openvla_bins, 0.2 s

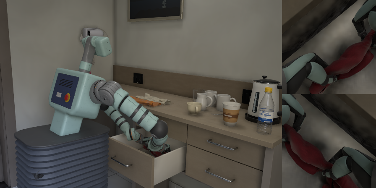R 163 397 1747, 12 85 52, 69 -45 57, 2, tips 11 27 105, 14 41 105, 2 42 106. L 72 376 1842, 34 89 29, -69 45 -57, 3, tips 13 -26 105, 17 -41 105, 3 -41 106. Base. Camera 1259, 2 -98 -20

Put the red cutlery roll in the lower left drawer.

128 133 130 128 128 128 0 128 128 128 128 128 128 128 128 128 128 133 129 128 128 128 0 128 128 128 128 128 128 128 128 128 128 128 128
